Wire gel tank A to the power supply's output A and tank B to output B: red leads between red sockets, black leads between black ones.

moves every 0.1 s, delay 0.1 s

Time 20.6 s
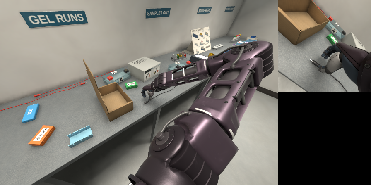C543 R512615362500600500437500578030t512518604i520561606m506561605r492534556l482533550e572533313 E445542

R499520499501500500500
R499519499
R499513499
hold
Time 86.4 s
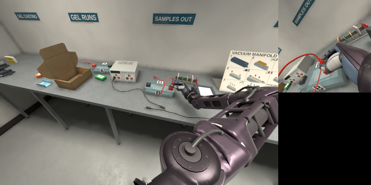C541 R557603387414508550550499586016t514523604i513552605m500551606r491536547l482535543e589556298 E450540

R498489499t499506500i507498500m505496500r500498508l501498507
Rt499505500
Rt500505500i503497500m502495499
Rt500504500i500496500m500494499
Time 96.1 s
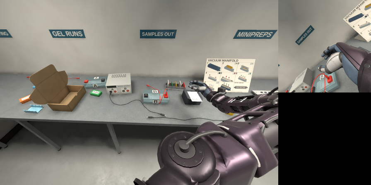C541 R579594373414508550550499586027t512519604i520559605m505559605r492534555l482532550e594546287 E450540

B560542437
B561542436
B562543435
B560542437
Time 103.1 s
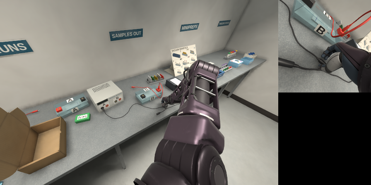C541 R550653382505600501479500598022t512522604i520557605m505557605r492534555l482532550e556550329 E450540

Rt500499500
hold
Rt501499500
hold
Rt501499500
hold
Rt500504500i500496500m500496500
hold
Ri500496500m500496500
Rt500504500i500496500m500496500
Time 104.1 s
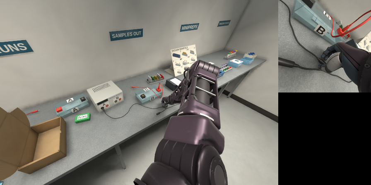C541 R550653382505600501479500598018t512523604i520555605m505555605r492534555l482532550e556550329 E450540

Rt500504500i500496500m500496500
Rt500505500i500496500m500496500
Rt500505500i500495500m500496500
Rt500502500i500495500m500496500
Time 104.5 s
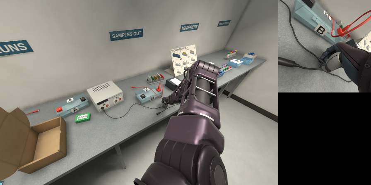C541 R550653382505600501479500598012t512526605i520550605m505550605r492534555l482532550e556550329 E450540

Rt501505499i500499500m500499500
Rt501510497i499498499m500498499r500500499l500501499
Rt502515495i499497498m499497498r500500497l500500498
Ri499495497m499496497
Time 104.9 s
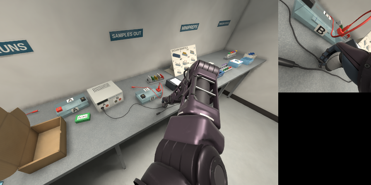C541 R550653382505600501479500598010t512526605i520549606m506549605r492534555l482533549e556550329 E450540

Rt502514496i499494498m499494497r500500498l501500498
Ri499493498r500500498l501501498
Rt501513496r500500498
Rm500494498r500500498l500500498
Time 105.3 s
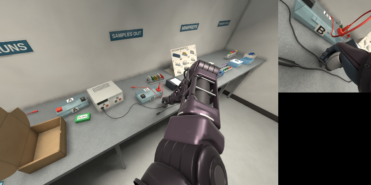C541 R550653382505600501479500598008t512528605i520549605m505549605r492534551l483533546e556550329 E450540

hold
Rr499500498l500500498
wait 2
Rr500501499l500501499
hold
R499499499
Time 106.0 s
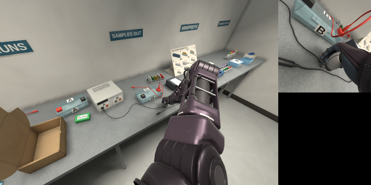C541 R550653382505600501479500598008t512528605i520549605m505549605r492535548l482534543e556550329 E450540

R499495499
R501485495r500501499l500501499
R504472488
R502462479500501501500
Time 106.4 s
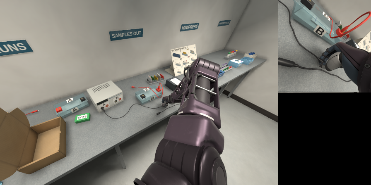C541 R551650381505600501479500598008t512528605i520549605m505549605r492535547l482535543e556548329 E450540

R495459471501502503500
R485463473502503507500
R478471483503505512500
R475479493503507517500
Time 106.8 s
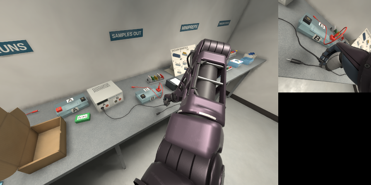C541 R548636372499600503482497598008t512528605i520549605m505549605r492536547l482535542e553532326 E450540

R474483498503507519500
R474483499504507520500
R473483500504507519500
R473483500504507519500
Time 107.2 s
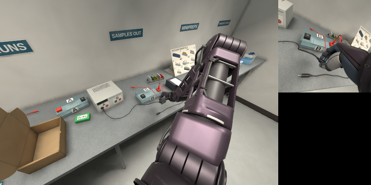C541 R538629372476597509493489599008t512528605i520549605m505549605r492536547l482535542e558528322 E450540

R474484500504507519500
R474484500505507519500
R474484499505507519500
R473484499504507519500
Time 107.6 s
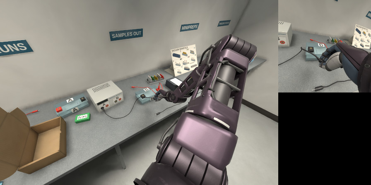C541 R528623372455587518506483598008t512528605i520549605m505549605r492536547l482535542e562529319 E450540

R473484499504507520500
R473484500504507520500
R473484500505508519500
R473484500504508519500
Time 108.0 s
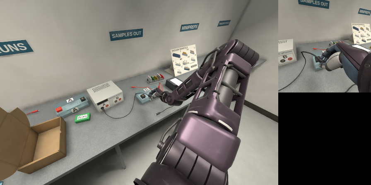C541 R517616373436572527520481596008t512528605i520549605m505549605r492536547l482535542e565532318 E450540

R473484499504507519500
R473484499504507519500
R473485499505507519500
R473485500505507519500
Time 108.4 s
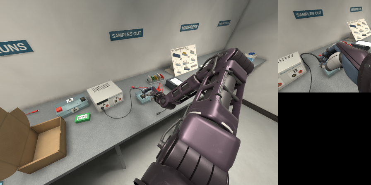C541 R507609373424553538534482592008t512528605i520549605m505549605r492536547l482535542e567537319 E450540

R472485500505507519500
R475486500504506518500
R479489499503505514500
R486493499502504509500
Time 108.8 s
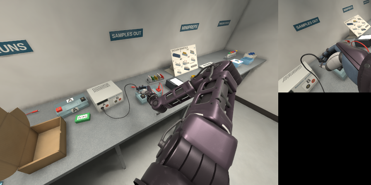C541 R497604374418532547545487588008t512528605i520549605m505549605r492536547l482535542e568547321 E450540

hold
R497499499501500502500
hold
hold
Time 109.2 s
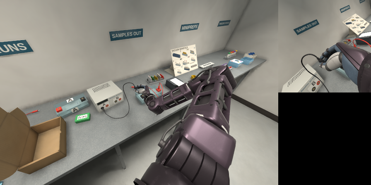C541 R495602374417526550548488587008t512528605i520549605m505549605r492536547l482535542e568552322 E450540

hold
hold
Rt502512496i498492497m500493496
B502503499
B507510496
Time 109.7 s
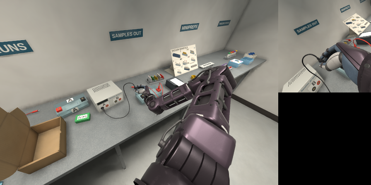C541 R495602374417526549548488587008t512528605i520548605m505548605r492536547l482535542e568552322 E450540

Rt502513496i499493498m500495498 B512518493
B518525490
R496499499 B522532488
B527538486
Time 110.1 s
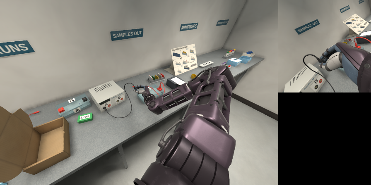C541 R494602374417526549548488587008t512527605i520548605m506548605r492536547l482535542e568552323 E450540

B531544484
B534548482
B537552480
B539555479
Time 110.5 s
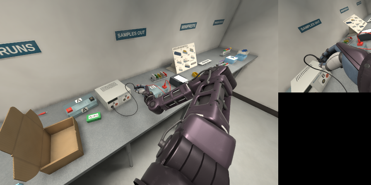C541 R495602374417526549548488587008t512527605i520548605m506548605r492536547l482535542e570552323 E450540

B541557478
B543559477
B544560477
B543560477
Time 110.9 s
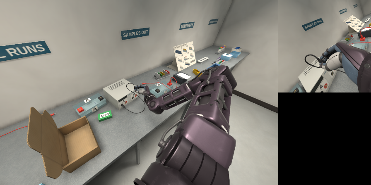C541 R495602374417526549548488587008t512527605i520548605m506548605r492536547l482535542e570552324 E450540

B542559478
B541557478
B538553479
B535549481
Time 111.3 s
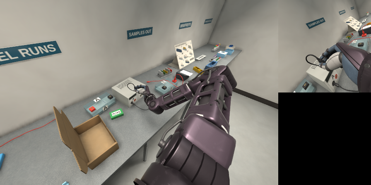C541 R495602374417526549548488587008t512527605i520548605m506548605r492536547l482535542e571552324 E450540

B532545483
B528539485
B524534487
B519527490
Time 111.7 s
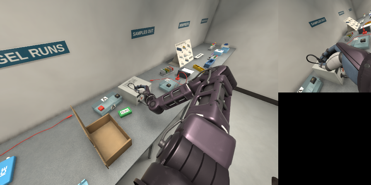C541 R495602374417526549548488587008t512527605i520548605m506548605r492536547l482535542e570552323 E450540

B513520493
B508512495
B504505497
hold
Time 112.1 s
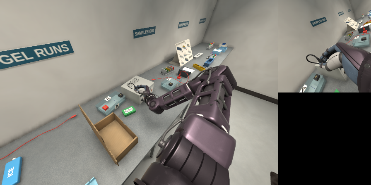C541 R495602374417526549548488587008t512527605i520548605m506548605r492536547l482535542e569552322 E450540

hold
hold
hold
hold
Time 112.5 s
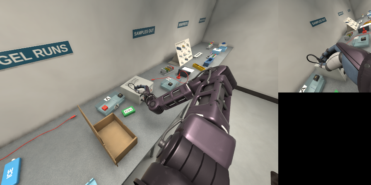C541 R495602374417526549548488587008t512527605i520548605m506548605r492536547l482535542e568552322 E450540

hold
hold
hold
hold
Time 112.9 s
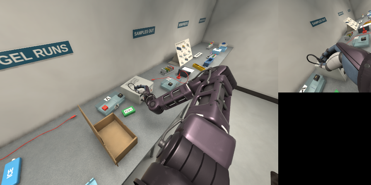C541 R495602374417526549548488587008t512527605i520548605m506548605r492536547l482535542e568552322 E450540

hold
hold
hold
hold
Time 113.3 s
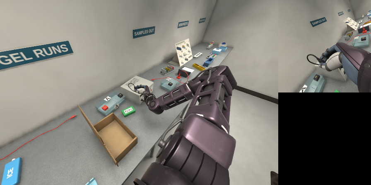C541 R495602374417526549548488587008t512527605i520548605m506548605r492536547l482535542e568552322 E450540

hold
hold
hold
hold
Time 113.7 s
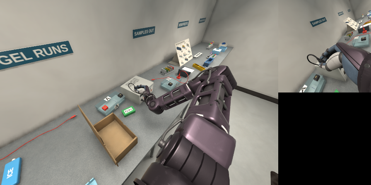C541 R495602374417526549548488587008t512527605i520548605m506548605r492536547l482535542e568552322 E450540

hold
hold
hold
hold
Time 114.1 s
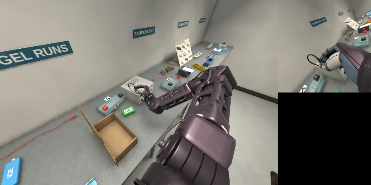C541 R495602374417526549548488587008t512527605i520548605m506548605r492536547l482535542e568552322 E450540

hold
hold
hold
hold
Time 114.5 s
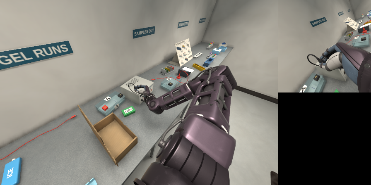C541 R495602374417526549548488587008t512527605i520548605m506548605r492536547l482535542e568552322 E450540

Rt503513496i498493497
hold
hold
hold
